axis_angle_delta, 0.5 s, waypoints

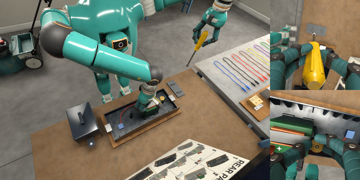R 482 -16 151, 2 -2 -100, 24 -97 3, 9, tips 0 -13 144, 12 7 144, -12 19 147. L 392 318 364, 0 0 -100, 99 16 0, 13, tips 0 16 145, 12 -12 145, -12 -16 146. Base. Camera 704 -227 742, -46 31 -83, 47 88 6

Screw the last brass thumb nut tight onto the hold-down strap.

right position: -0.5 -0.2 0.0; rotation: -0.37 0.89 -0.25 0.3; gripper: 2.3; thumb: 0.0 -0.8 0.1; index: 0.0 1.1 0.1; middle: 0.0 0.7 0.0
left position: -0.1 -0.1 0.1; rotation: -0.77 -0.59 0.24 0.2; gripper: 0.0; thumb: 0.0 -1.9 -0.9; index: 0.0 1.0 -0.4; middle: 0.0 2.0 -0.9
base: 0.0 0.0 0.0
